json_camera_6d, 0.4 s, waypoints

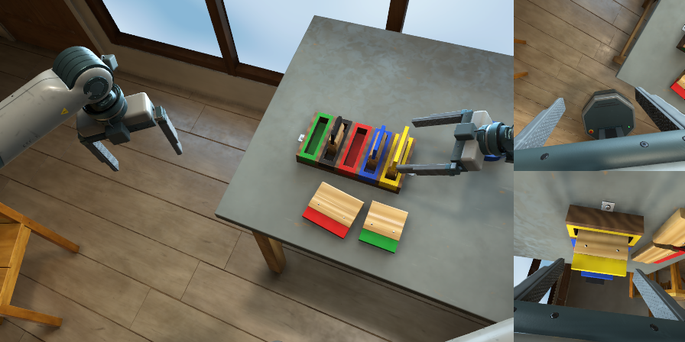R 371 -62 1004, -65 2 76, -40 84 -36, 125. L -233 -32 876, 14 45 88, 97 -25 -2, 128. Camera 1837, -14 -45 -88
{"right": {"position": [0.371, -0.062, 1.004], "rotation": [0.646, 0.542, 0.538, -0.404, 0.840, -0.361], "gripper": 0.125}, "left": {"position": [-0.233, -0.032, 0.876], "rotation": [-0.211, -0.857, 0.470, 0.968, -0.251, -0.024], "gripper": 0.128}}

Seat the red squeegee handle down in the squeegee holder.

{"right": {"position": [0.356, -0.108, 0.915], "rotation": [0.645, 0.543, 0.538, -0.404, 0.840, -0.363], "gripper": 0.125}, "left": {"position": [-0.247, -0.078, 0.786], "rotation": [-0.211, -0.857, 0.469, 0.967, -0.252, -0.025], "gripper": 0.128}}
